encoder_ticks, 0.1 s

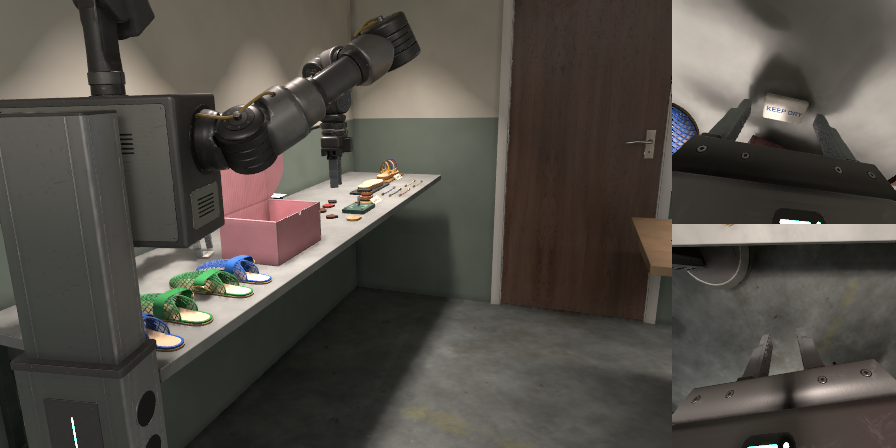R joints 131 44 -125 115 -75 23 -116, 471 -344 287, 0 -1 -100, 100 0 0, 35. L joints 51 -7 9 45 -34 -96 -51, 684 147 26, 1 -14 -99, 100 10 0, 87. Torso joints 771. Base. Camera -883 -622 522, 95 20 -24, 20 -98 -3
3538,2551,625,3352,1194,2315,732,35,2632,1967,2151,2561,1657,955,1472,87,771,0,0,2048

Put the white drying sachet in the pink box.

3538,2551,625,3351,1194,2315,732,35,2634,1971,2140,2544,1666,973,1473,87,771,0,0,2048
